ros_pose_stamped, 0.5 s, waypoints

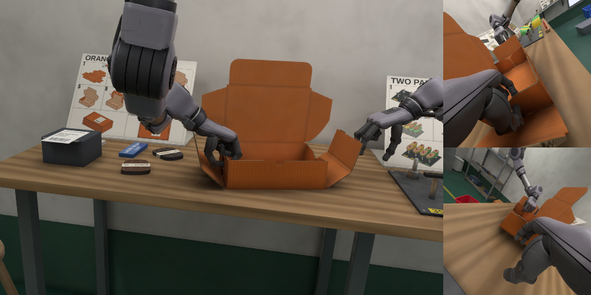R 367 -285 81, -2 22 -97, -9 97 22, 64, tips 15 9 124, 24 89 125, 5 88 125, -11 40 66, -27 38 60. L 327 114 34, -1 -18 -98, -27 95 -17, 0, tips 15 -37 107, 21 -50 109, 5 -45 63, -12 -43 56, -28 -40 51. Base. Camera -601 171 371, 96 -4 -29, -3 -100 6
right_pose: {position: {x: 0.3673, y: -0.2855, z: 0.0805}, orientation: {x: 0.049, y: -0.992, z: -0.113, w: 0.007}}
right_gripper: {position: 0.0639}
right_thumb: {thumb_x: 0.0153, thumb_y: 0.0095, thumb_z: 0.1242}
right_index: {index_x: 0.0243, index_y: 0.0886, index_z: 0.1255}
right_middle: {middle_x: 0.0050, middle_y: 0.0883, middle_z: 0.1251}
right_ring: {ring_x: -0.0113, ring_y: 0.0401, ring_z: 0.0659}
right_little: {little_x: -0.0271, little_y: 0.0377, little_z: 0.0595}
left_pose: {position: {x: 0.3271, y: 0.1138, z: 0.0342}, orientation: {x: 0.137, y: -0.987, z: 0.087, w: 0.016}}
left_gripper: {position: 0.0000}
left_thumb: {thumb_x: 0.0149, thumb_y: -0.0371, thumb_z: 0.1068}
left_index: {index_x: 0.0211, index_y: -0.0497, index_z: 0.1090}
left_middle: {middle_x: 0.0050, middle_y: -0.0454, middle_z: 0.0625}
left_ring: {ring_x: -0.0118, ring_y: -0.0432, ring_z: 0.0559}
left_little: {little_x: -0.0277, little_y: -0.0398, little_z: 0.0507}
base: {forward: 0.0000, left: 0.0000, turn_left: 0.000}

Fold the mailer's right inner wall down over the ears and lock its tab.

right_pose: {position: {x: 0.3602, y: -0.2265, z: 0.0715}, orientation: {x: 0.047, y: -0.963, z: -0.264, w: 0.016}}
right_gripper: {position: 0.0476}
right_thumb: {thumb_x: 0.0149, thumb_y: 0.0174, thumb_z: 0.1241}
right_index: {index_x: 0.0238, index_y: 0.0794, index_z: 0.1254}
right_middle: {middle_x: 0.0050, middle_y: 0.0793, middle_z: 0.1251}
right_ring: {ring_x: -0.0115, ring_y: 0.0401, ring_z: 0.0653}
right_little: {little_x: -0.0271, little_y: 0.0377, little_z: 0.0586}
left_pose: {position: {x: 0.3239, y: 0.1143, z: 0.0271}, orientation: {x: 0.138, y: -0.986, z: 0.087, w: 0.020}}
left_thumb: {thumb_x: 0.0180, thumb_y: -0.0530, thumb_z: 0.0988}
left_index: {index_x: 0.0201, index_y: -0.0342, index_z: 0.0979}
left_middle: {middle_x: 0.0050, middle_y: -0.0454, middle_z: 0.0624}
left_ring: {ring_x: -0.0116, ring_y: -0.0425, ring_z: 0.0556}
left_little: {little_x: -0.0275, little_y: -0.0399, little_z: 0.0507}
base: {forward: 0.0000, left: 0.0001, turn_left: 0.000}
